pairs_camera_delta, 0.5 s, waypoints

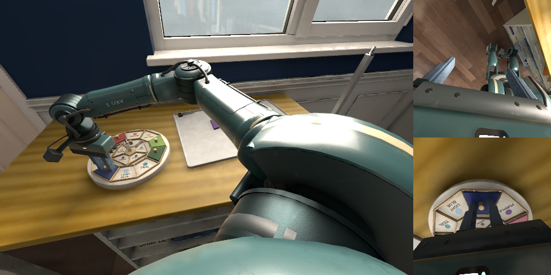R -323 94 510, -1 77 64, -98 -12 13, 24. L -386 132 -123, 0 77 64, 61 -51 60, 110. Base. Head -52 40. Camera 446, 0 -77 -64

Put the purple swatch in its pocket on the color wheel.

R: position x=+20 y=-42 z=-15 rotation rx=+0.0 ry=+0.6 rz=+0.4 | base forward=+0 left=+0 turn_left=+0.0
